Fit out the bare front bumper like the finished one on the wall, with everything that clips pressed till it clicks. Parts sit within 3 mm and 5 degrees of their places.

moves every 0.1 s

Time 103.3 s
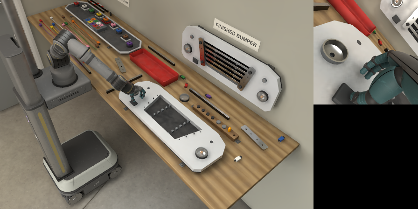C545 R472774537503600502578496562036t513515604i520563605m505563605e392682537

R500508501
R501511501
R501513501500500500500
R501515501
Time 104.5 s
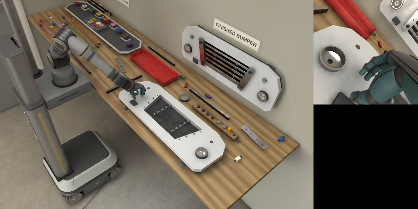C545 R473771541503600502578497562030t512517605i520560605m505559605e391680541

R514489574500500500500t501514497i499495499m500495498
R515496582500500501500t500502500i500499500m500499500
R516499585t501511497i499495499m500494498
R516499586t500496501i500501501m500501501
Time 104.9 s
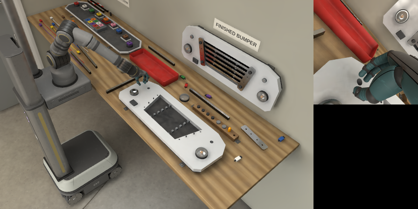C545 R478768566502600501578497562018t513525604i520556605m505556605e394676550

R516499586499500501500
R516500586
R516500586
R516500586m500501500
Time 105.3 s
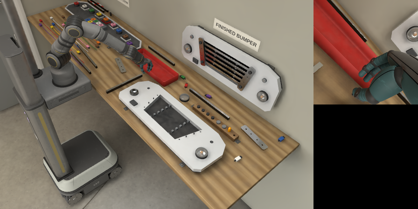C545 R483768594501600500578499562022t513522604i520557606m505556605e401677562

R516499586500500500500
R516499587
R516499587
R515500587500500500500
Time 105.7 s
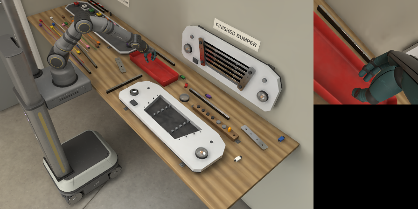C545 R488768618501600500578499562022t513522604i520557606m505557605e407680579

R515500586
R514500582
R513500575499499500500
R510500560
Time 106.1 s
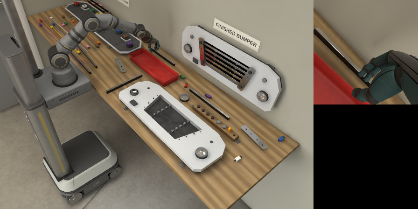C545 R494768649500600500578500562022t513522604i520557606m505557605e411690597

R507500544
R504500525
hold
hold
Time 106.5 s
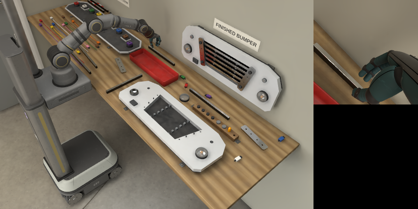C545 R496768660500600499578500563022t513522604i520557606m505557605e412697604

hold
R500499500
hold
R503503500
R509510502
R517519504
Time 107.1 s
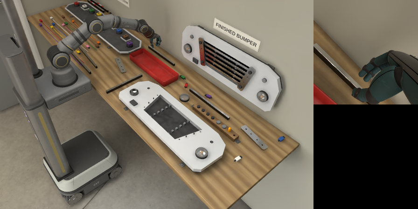C545 R496769660500600499578500563022t513522604i520557606m505557605e413699604

R525528507
R528535507501500500500
R525539506
R518536504
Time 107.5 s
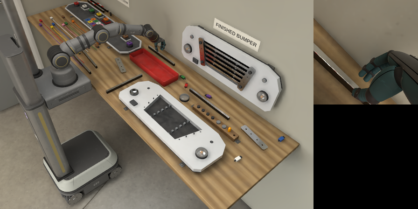C545 R505779663500600500578500563022t513522604i520557606m505557605e419716606

R509530502
R504521501
R501512500
hold
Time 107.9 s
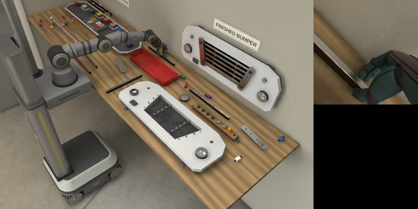C545 R507787663500600500578500563022t513522604i520557606m505557605e421730606

hold
hold
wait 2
Rt500503500i500496500m500498500
Rt500505500i500494500m500495500
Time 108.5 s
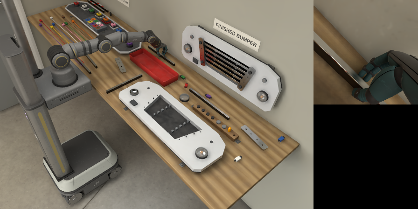C545 R507788663500600500578500563022t513522604i520557606m505557605e421730606

Ri500494500
Rt500504500i500494500m500495500
Rt500504500i500494500m500495500
Rt500504500i500494500m500495500
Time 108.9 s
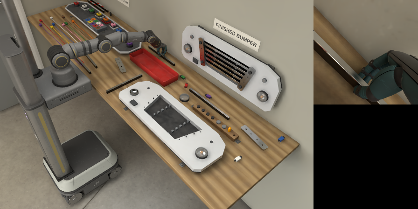C545 R507788663500600500578500563011t513527605i520550606m505551605e421730606

Rt500499500i500498499m500495500
Rm500495500
Rt500507498i499495498m500499499
Rt501514496i499493498m500498498
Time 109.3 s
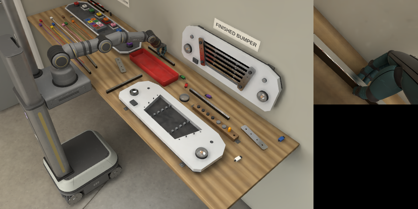C545 R507788663500600500578500563010t513525605i520548605m506547606e421730606

R500498499t501518494i499491497m499496497
R500488500t501516495
R500475499i498491497
R499456498m500494497
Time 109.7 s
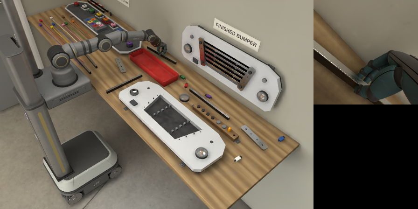C545 R507785663500600500578500563007t512528604i521547605m505549605e421727606

R498444493t503514495
R493448482
R488461469
R483474459
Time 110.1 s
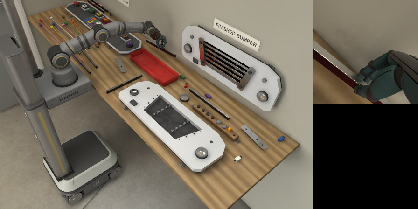C545 R505769659500600500578499563007t513528604i521547606m506548605e418709604

R477484447
R473492434
R472497423
R475499418
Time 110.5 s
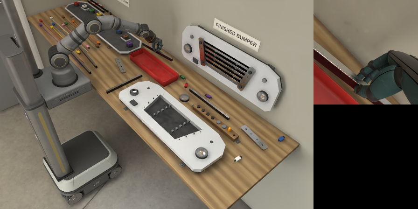C545 R498765639501600501578499563007t513528604i521547606m506548605e412689591

R481500415
R487501414
R493501413
R497501413
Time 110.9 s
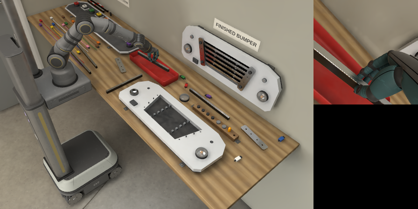C545 R493765612501600500578499563007t513528604i521547606m506548605e408681574

R503500413
R508500414
R514500415t503514495i497490496
R520500416
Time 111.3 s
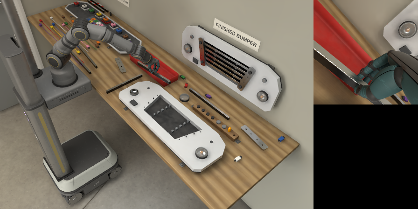C545 R494765583500600500578500563007t513528604i520547606m506548605e407682561

R523499421
R525500427
R521500441
R516500456
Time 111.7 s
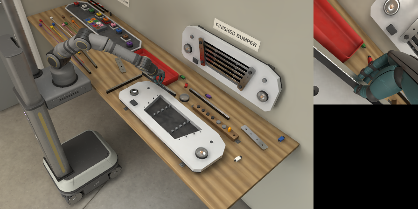C545 R502765559500600500578500563007t513528604i520547606m506548605e411690552

R510500474
R505500487
hold
hold
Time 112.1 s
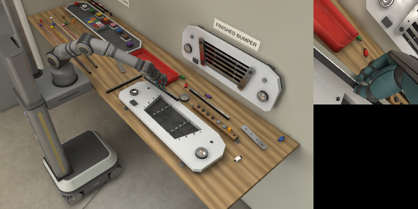C545 R504765552500600500578500563007t513528604i520547606m506548605e413694549

hold
hold
R500499501 B497495500
B491484500
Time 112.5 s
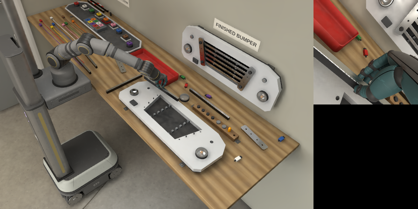C545 R504765551500600500578500563007t513528604i520547606m506548605e413694549

B484471500
B478460500
B474453500
B471448500
